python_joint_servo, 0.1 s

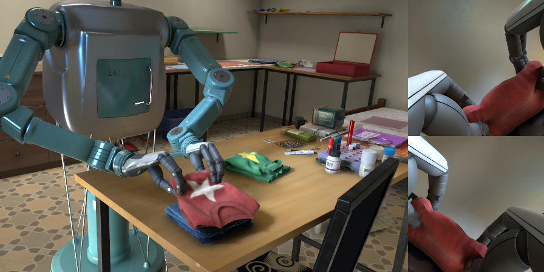R joints 52 40 -78 88 -62 -38 127, 638 -151 78, 75 27 -61, 60 12 79, 1, tips 13 40 123, 17 57 125, 4 55 124. L joints 69 6 -104 69 -38 -63 122, 641 -53 78, 76 -22 -61, -61 8 -79, 2, tips 14 -39 123, 16 -58 125, 3 -56 124. Torso joints 257. Base. Camera 1267 -648 440, -71 64 -28, 66 75 4
right.servo_j([0.909, 0.695, -1.357, 1.531, -1.087, -0.671, 2.211])
right.gripper.move(0.001)
right.move_thumb(0.013, 0.040, 0.123)
right.move_index(0.017, 0.057, 0.125)
right.move_middle(0.004, 0.055, 0.124)
left.servo_j([1.201, 0.101, -1.819, 1.212, -0.666, -1.097, 2.135])
left.gripper.move(0.002)
left.move_thumb(0.014, -0.039, 0.123)
left.move_index(0.016, -0.058, 0.125)
left.move_middle(0.003, -0.056, 0.124)
torso.move(0.257)
base.move(0.000, 0.000, 0.000)

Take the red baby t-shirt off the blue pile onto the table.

right.servo_j([0.895, 0.690, -1.359, 1.520, -1.099, -0.671, 2.216])
right.gripper.move(0.000)
right.move_thumb(0.019, 0.067, 0.110)
right.move_index(0.020, 0.037, 0.116)
right.move_middle(0.004, 0.047, 0.120)
left.servo_j([1.188, 0.092, -1.830, 1.193, -0.675, -1.098, 2.152])
left.gripper.move(0.000)
left.move_thumb(0.018, -0.066, 0.111)
left.move_index(0.020, -0.037, 0.116)
left.move_middle(0.004, -0.048, 0.120)
